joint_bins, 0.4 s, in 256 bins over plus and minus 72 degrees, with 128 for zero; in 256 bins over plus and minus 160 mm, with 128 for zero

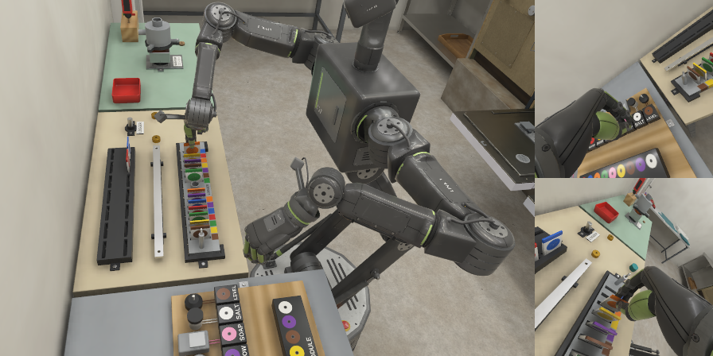R joints 105 19 -121 98 -87 101 -12, 447 -175 97, 0 -4 -100, -8 -100 4, 0, tips 15 39 124, 24 52 126, 6 54 125, -10 43 56, -22 42 51. L joints 72 96 -62 132 -105 67 -139, 383 364 205, 1 0 -100, -100 0 -1, 0, tips 15 -42 124, 24 -50 125, 6 -50 125, -10 -42 60, -22 -40 55. Torso joints 445. Base. Camera 594 897 947, -27 -69 -67, -96 28 9

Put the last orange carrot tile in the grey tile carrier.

127 126 128 125 129 129 131 1 128 128 128 128 129 129 128 128 128 128 128 128 128 128 128 128 128 128 128 128 128 128 0 128 128 128 128 128 128 128 128 128 128 128 128 128 128 128 128 128 128 128
